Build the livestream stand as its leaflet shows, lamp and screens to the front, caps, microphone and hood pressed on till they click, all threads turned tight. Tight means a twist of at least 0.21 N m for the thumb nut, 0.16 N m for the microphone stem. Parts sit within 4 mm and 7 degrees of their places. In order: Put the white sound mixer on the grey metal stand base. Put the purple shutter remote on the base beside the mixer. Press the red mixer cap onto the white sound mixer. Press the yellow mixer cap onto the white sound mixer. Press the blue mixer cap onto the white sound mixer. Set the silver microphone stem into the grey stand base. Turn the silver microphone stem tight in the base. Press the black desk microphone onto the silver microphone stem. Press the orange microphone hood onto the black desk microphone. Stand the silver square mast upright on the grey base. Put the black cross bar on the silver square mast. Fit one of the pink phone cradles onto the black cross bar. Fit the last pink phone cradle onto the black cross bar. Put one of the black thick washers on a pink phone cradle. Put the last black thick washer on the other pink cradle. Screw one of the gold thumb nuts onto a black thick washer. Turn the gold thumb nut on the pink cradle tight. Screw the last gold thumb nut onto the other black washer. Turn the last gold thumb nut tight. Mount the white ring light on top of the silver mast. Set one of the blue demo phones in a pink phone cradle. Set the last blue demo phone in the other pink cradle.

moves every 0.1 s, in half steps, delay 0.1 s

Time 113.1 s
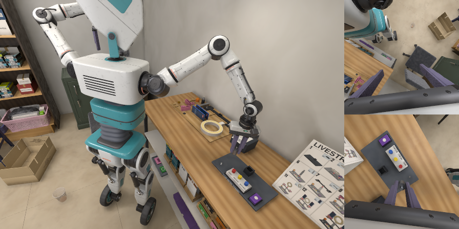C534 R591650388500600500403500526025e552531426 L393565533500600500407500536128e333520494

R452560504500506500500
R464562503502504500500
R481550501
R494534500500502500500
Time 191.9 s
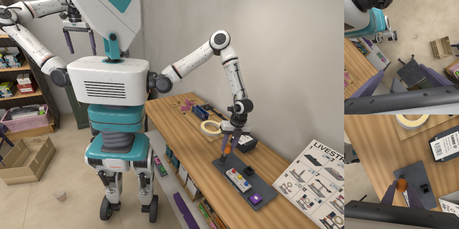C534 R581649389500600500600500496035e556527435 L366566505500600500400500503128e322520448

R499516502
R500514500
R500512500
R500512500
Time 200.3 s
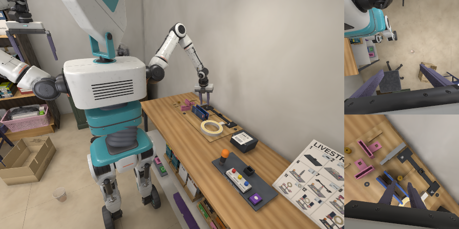C534 R576650514526596514589482458041e512527510 L332565459500600500412500453128e322520388

R502514562517532494500
R502514562518532496500
R501514564518532496500
R503514564518532496497
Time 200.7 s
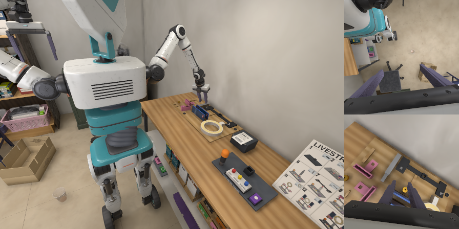C534 R577653528534592519574486435041e512528511 L332565459500600500412500453128e322520388

R502514562519532497500
R502516562519530497500
R503524559519528497500
R502534553517524498500
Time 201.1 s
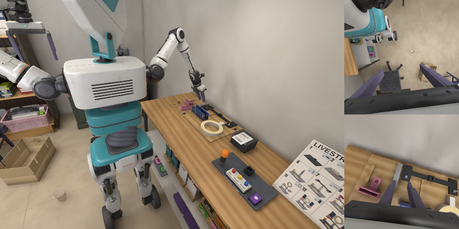C534 R577657541541588522556495417038e511533515 L332565459500600500412500453128e322520388

R500540531511514499500e482550536
R501536511e496538522
R501520502502500499500e499522512
Re499506503
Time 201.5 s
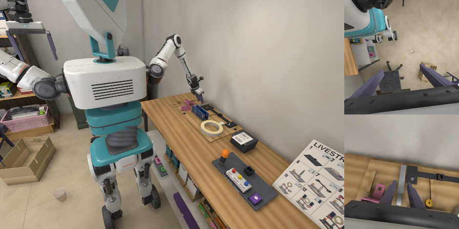C534 R577665547544587523548500412038e507543523 L332565459500600500412500453128e322520388

hold
hold
R500500500
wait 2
R499514498e504508503
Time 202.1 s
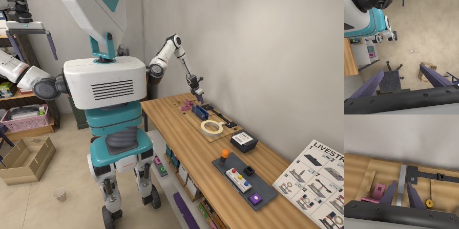C534 R577665547544587524548500412038e507544523 L332565459500600500412500453128e322520388

R499528498500502500500e506522508
R499538498e505530511
R499540498e504534512
R500534500e506530508
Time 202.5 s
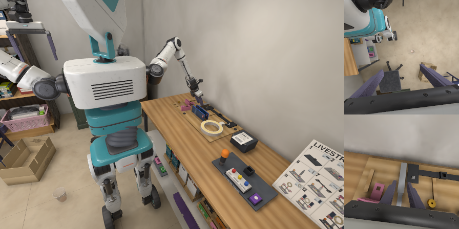C534 R577670547544587523547500412038e508548525 L332565459500600500412500453128e322520388

R500524500
R500512500
R500504500
hold
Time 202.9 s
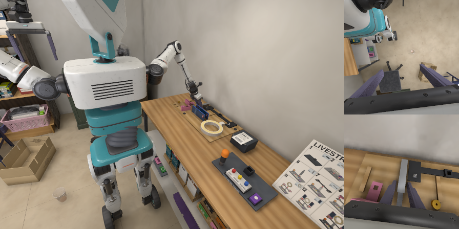C534 R577676547544587523547500412038e509553526 L332565459500600500412500453128e322520388

R500500500500500500476
hold
hold
hold
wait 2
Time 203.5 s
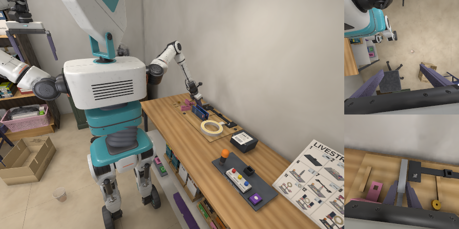C534 R577676547544587523547500412024e509553526 L332565459500600500412500453128e322520388

hold
hold
R500480500
R501458497500498500500e510454479
R505434488494494496500e507434470
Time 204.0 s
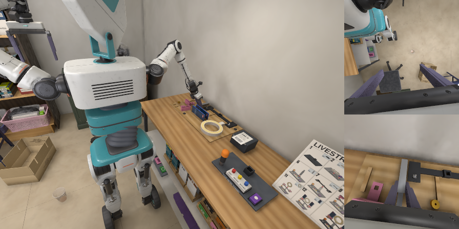C534 R577673547544587524548500412023e509551526 L332565459500600500412500453128e322520388

R509420478486488494500e498426465
R512424471479482490500e495434467
R518438464476480488500
R520452463474478488500
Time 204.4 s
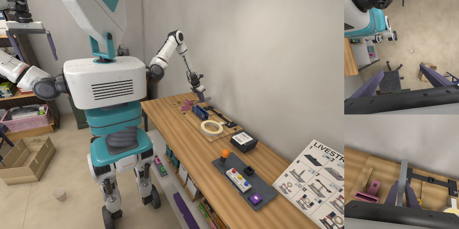C534 R579657541547587518556487418023e510536518 L332565459500600500412500453128e322520388

R520462463475476490500
R519468462475478490500
R519472462475478490500
R518476464473478491500
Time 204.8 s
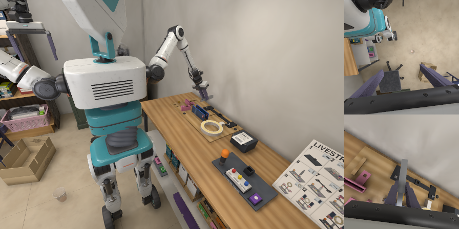C534 R583649533551586510568467434023e509529513 L332565459500600500412500453128e322520388

R517478462471478492500
R517476462473478491500e504486485
R519476462474480493500e505486484
R518476464472480494500e507488483
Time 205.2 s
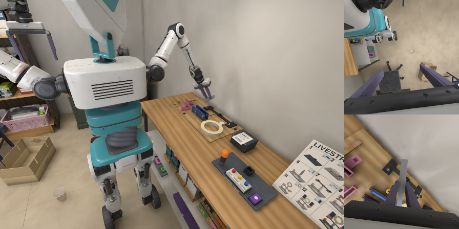C534 R587644524555583501575451456023e510526510 L332566459500600500412500453128e322520388

R518476464470478495500e507488483
R518476464470478495500e506488486
R517476462473480496500
R518478464474482497500
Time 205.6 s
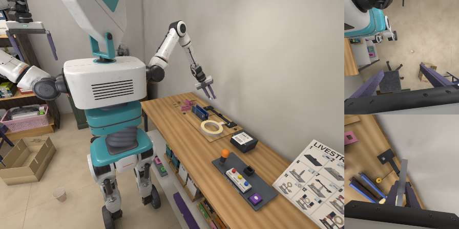C534 R591638516559580492578441481023e511523506 L332565459500600500412500453128e322520388

R515480468476484496500
R511484477480488496500
R505490484487492497500
R504496494496496500500
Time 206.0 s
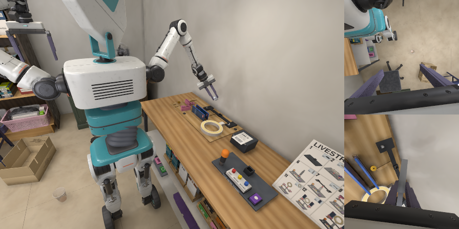C534 R594635510562577486578438500023e512521504 L332566459500600500412500453128e322520388

R501498497498498501500
hold
R500500500
B500500499
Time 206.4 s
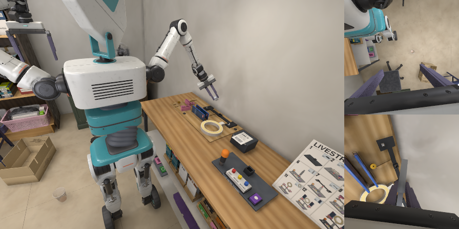C534 R595634509562577485578438502023e512521503 L332565459500600500412500453128e322520388

B500500492
B500500480
R502500499 B500500465
L501500502 B500500453
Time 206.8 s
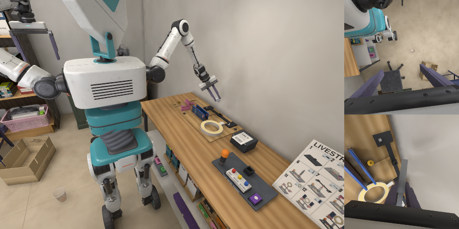C534 R598634502561577483578438498023e515521501 L333566463500600500410500456128e321520391

R501500497 B500500443
L501500502 B500500435
R502498499 B500500430
B500500429
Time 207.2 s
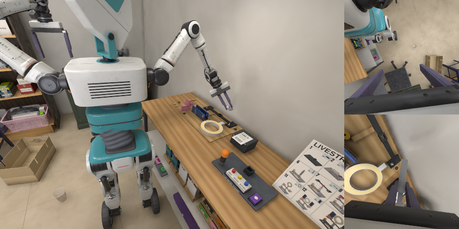C534 R611634470557577472577438484023e528521486 L344566481500600500404500474128e318519411

B500500431
B500500435
B500500442
B500500453
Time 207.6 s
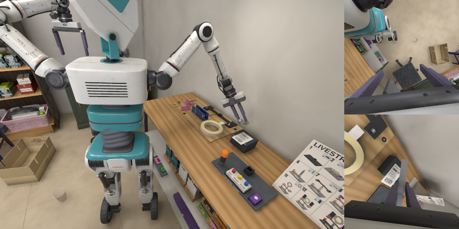C534 R619634431550577461572438468023e541521464 L359566499500600500400500495128e319519436

B500500465
R499498502 L498500499 B500500479
R498498503 B500500492
R500498504 L497500498
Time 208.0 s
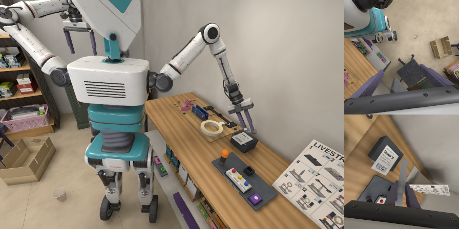C534 R619634414546577456568438462023e545521451 L367565505500600500400500504128e322519449

hold
R500500500
hold
hold
hold
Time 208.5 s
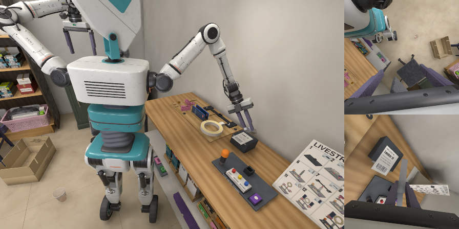C534 R619634415546577456568438462023e545521452 L367565505500600500400500504128e322520449

R498498492493496503500
R498498482488492507500
R497498472482486510500
R498498463476482511500
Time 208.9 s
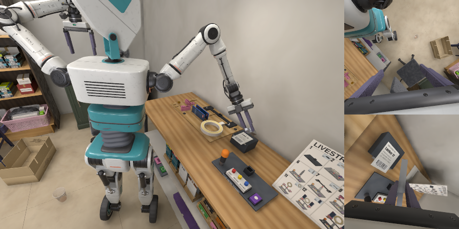C534 R619634412545576453572438469023e546521451 L367565505500600500400500504128e322520449

R498498458474480514500
R495498459473480516500
R497496457472480518500
R495496456472482518500
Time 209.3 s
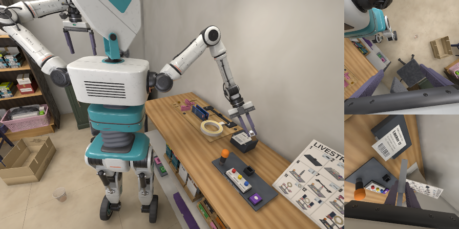C534 R618634403544571445582443493023e547524453 L367565505500600500400500504128e322520449

R497496457472482518500
R497498457472482518500
R495498459474484519500
R495496459473484520500
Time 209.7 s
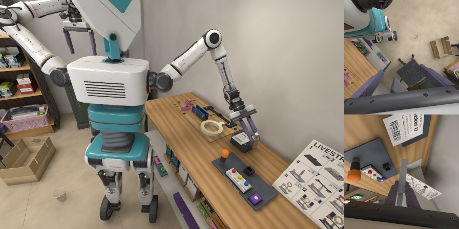C534 R617633393543564437589457516023e550527455 L367565505500600500400500504128e322520449

R495496459473484520500
R495496456473484520500
R497496457474484521500
R495500459473486523500
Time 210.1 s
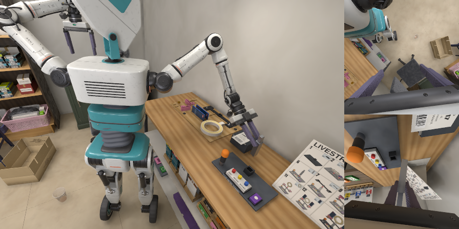C534 R616633384541557429591477535023e553532456 L367565505500600500400500504128e322520449

R494508461474486521500
R495520463478488519500
R498530477487494513500
R500534493494498506500
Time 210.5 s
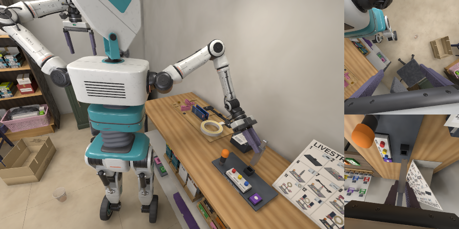C534 R615636375540551423589499545023e557538456 L367565505500600500400500504128e322520449

R498522499
hold
hold
hold
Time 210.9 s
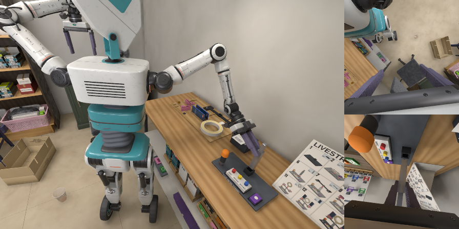C534 R615640375540550423589501546023e560542455 L367565505500600500400500504128e322520449

hold
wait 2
R502502501
R502506501500498500500
R500510500
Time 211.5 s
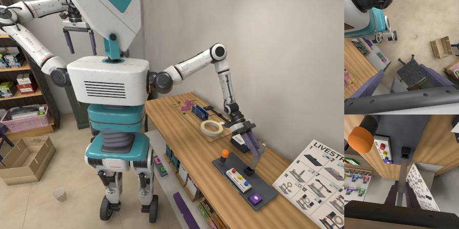C534 R615640375540550423589500546023e560542455 L367565505500600500400500504128e322520449

R500512500
R500510500
R500510500
R500510500
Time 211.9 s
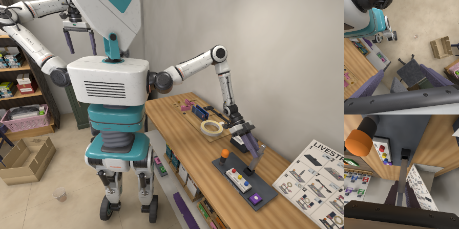C534 R615643375540550423588501547023e561544454 L367565505500600500400500504128e322520449

R500510500
R500510500
R500510500
R500510500
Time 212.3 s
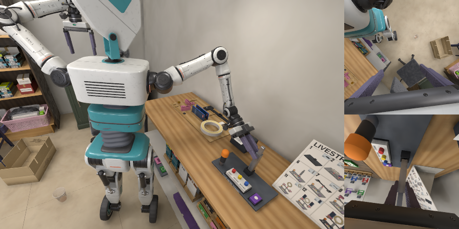C534 R615645375540550423588501547023e562546453 L367565505500600500400500504128e322520449

R500514500
R501518498
R503502499
hold
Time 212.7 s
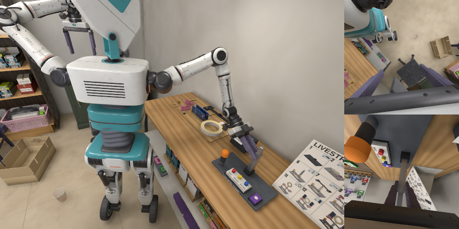C534 R615646376540550423588500547023e562546453 L366566505500600500400500504128e322520449

hold
R501496498
hold
R501498498
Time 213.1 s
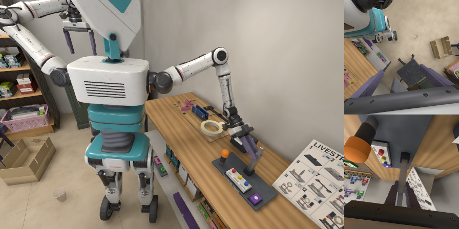C534 R615646375540551424588501547023e562546453 L367565505500600500400500504128e322520449

hold
R501502498
R502506497
R503510499498498499500
R503508499498496499500
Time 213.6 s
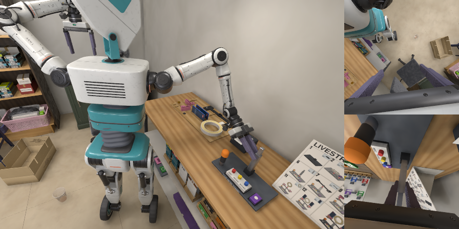C534 R615647375540551424588501547023e563547453 L367565505500600500400500504128e322520449

R499508497499494497500
R501508498499494497500
R504508498
R506508499499494502500
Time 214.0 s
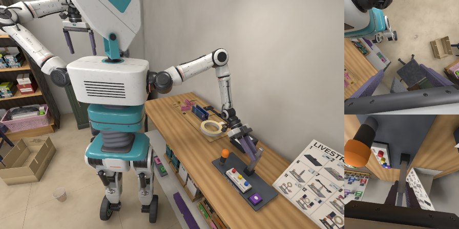C534 R615648375543550425587500549023e563548452 L366566505500600500400500504128e322520449

R504508498500492500500
R504510498500490500500
hold
R504510498
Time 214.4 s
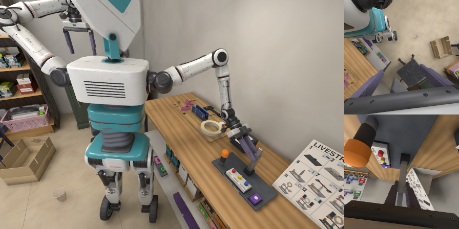C534 R615648375544549425586499551023e563548452 L366566505500600500400500504128e322520449

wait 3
R504516498
R505520496501494503500
R505526496
R505530496
R504536498
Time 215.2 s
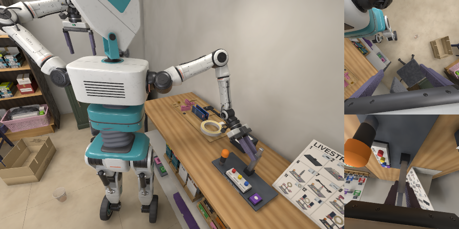C534 R615648375545549425586500551024e564549452 L366566505500600500400500504128e322520449

R503540499
R504536498506494506500
R504534498
R503504499500500500500
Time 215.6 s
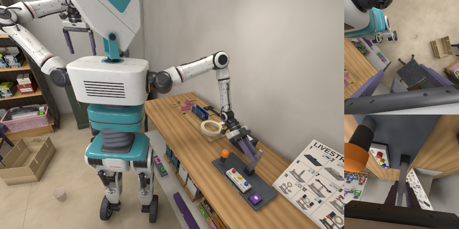C534 R615650375544548424586500551024e565550451 L366566505500600500400500504128e322520449

hold
R504500498
hold
hold
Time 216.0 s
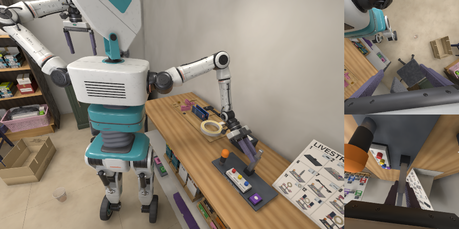C534 R615650375543548424587500549023e565550451 L367565505500600500400500504128e322520449

hold
R503490499
R504478498502498501500
R506468499502500501500
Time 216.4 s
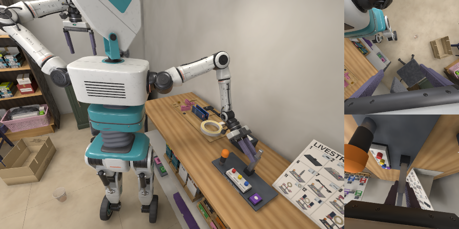C534 R615650375543548424587500549023e564550451 L367565505500600500400500504128e322520449

R503458499
R504456498499498497500
R502474501503500499500
R499482502
